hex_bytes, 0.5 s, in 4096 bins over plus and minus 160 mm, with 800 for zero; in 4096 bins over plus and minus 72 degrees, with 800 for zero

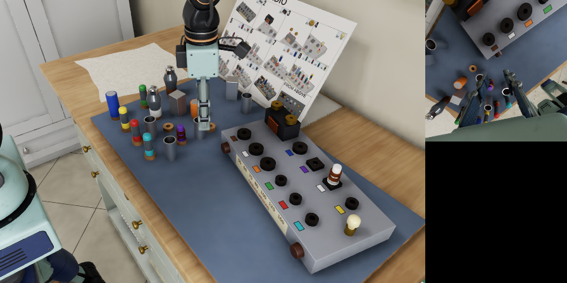R -21 470 631, 0 100 0, 7 0 -100, 42. Base. Camera 600, 0 66 75, 100 0 0

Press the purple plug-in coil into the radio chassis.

57C63F8F37FD809673B1D800800800
